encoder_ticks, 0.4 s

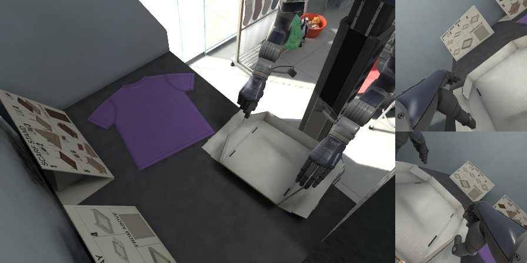R joints -52 -18 27 126 0 -54 9, 403 -76 859, 30 11 -95, 88 35 32, 29, tips 16 17 107, 16 78 109, 6 44 74, -10 40 66, -21 39 59. L joints 17 -13 -13 126 -3 -60 -1, 433 216 861, 28 3 -96, -96 -8 -28, 96, tips 15 13 123, 21 -104 125, 4 -106 125, -12 -107 122, -28 -103 103. Torso joints 559. Base. Camera 970 356 1738, -34 -47 -82, -77 64 -4
1451,1844,2353,3481,2046,1430,2151,29,16,17,107,16,78,109,6,44,74,-10,40,66,-21,39,59,2245,1905,1897,3477,2018,1368,2038,96,15,13,123,21,-104,125,4,-106,125,-12,-107,122,-28,-103,103,559,0,0,2048

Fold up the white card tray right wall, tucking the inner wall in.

1544,1691,2192,3501,1800,1569,2419,29,16,17,107,16,77,108,6,44,74,-10,40,66,-21,39,59,2213,2049,1840,3366,1959,1317,2145,96,15,13,123,21,-105,124,4,-106,125,-12,-107,121,-28,-104,103,559,0,0,2048
